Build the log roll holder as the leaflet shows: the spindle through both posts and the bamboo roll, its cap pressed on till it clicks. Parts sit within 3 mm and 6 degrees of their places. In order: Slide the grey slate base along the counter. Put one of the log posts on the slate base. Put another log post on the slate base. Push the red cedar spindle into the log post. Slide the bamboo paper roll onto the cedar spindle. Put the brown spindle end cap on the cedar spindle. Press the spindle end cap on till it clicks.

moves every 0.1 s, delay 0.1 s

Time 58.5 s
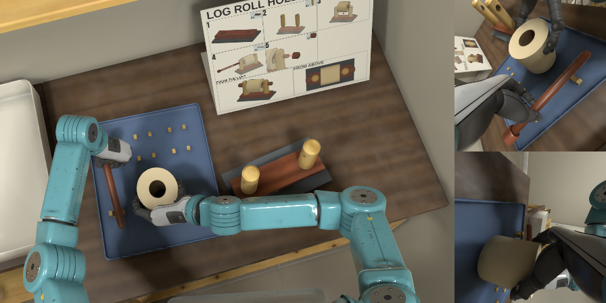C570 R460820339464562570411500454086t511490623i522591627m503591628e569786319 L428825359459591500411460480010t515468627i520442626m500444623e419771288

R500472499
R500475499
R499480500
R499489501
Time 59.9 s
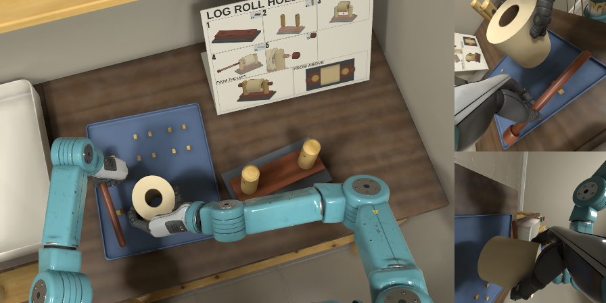C570 R461807324456562565417500444085t511491623i522590627m504591628e571780322 L427825341459591495414460469010t515468627i520442626m500444623e427771266

B480482530
B492493512
L498501501499500500500
hold
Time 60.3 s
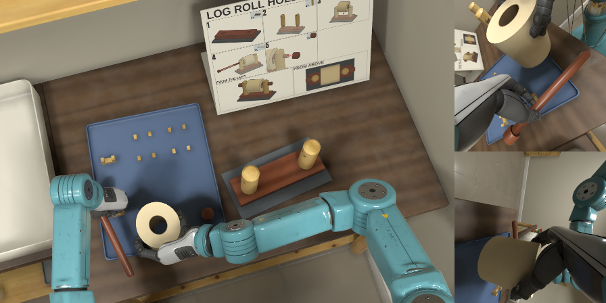C570 R463807314451562562422500438085t511491623i522590627m504591628e573780321 L428824329460591492416460463010t515468627i520442626m500444623e432771257

hold
hold
hold
hold
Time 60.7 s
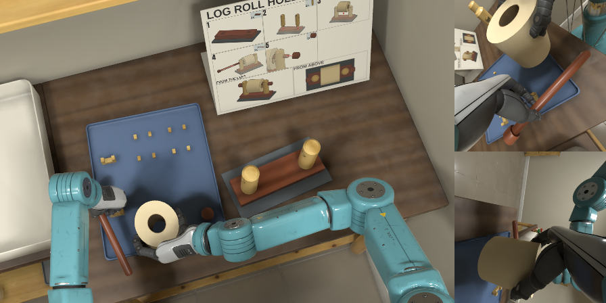C570 R462807315451562562422500438085t511491623i522590627m504591628e572780321 L427825329460591491416459463010t515468627i520442626m500444623e432771258

R505495509499503502500
R512489519498506504500 L501499500500499500500
R519483530497510507500 L503497500499493501500
R523478538497513509500 L506494501498486502500
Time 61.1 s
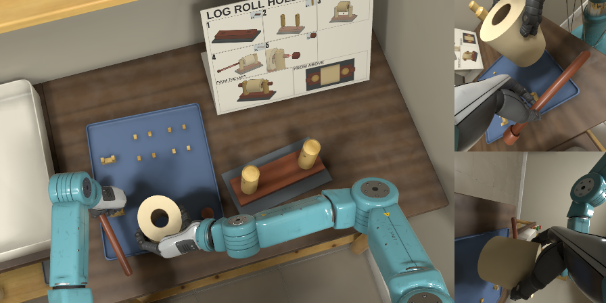C570 R466804321452561563418495443085t511491623i522590627m504591628e579780322 L427824329460591490417459462010t515468627i520442626m500444623e432771258

R526476543496515510500 L509491501498479503500
R527474546496515511500 L511489501498475504500
R528474546496515511500 L513489501499473505500
R528474546496515511500 L514489501500472506500
